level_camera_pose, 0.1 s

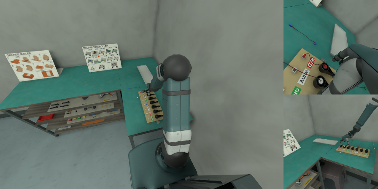R 63 675 621, -3 100 9, -8 -9 99, 69, tips 15 -9 124, 15 105 124, 6 44 74. Base. Head -14 49. Camera 746, 0 75 66, 100 0 0
R516669405497600509492491599069t500500500i500500500m500500500 B500500500 E500500

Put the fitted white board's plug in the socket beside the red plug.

R516669405497600509492491599072t500497499i500501500
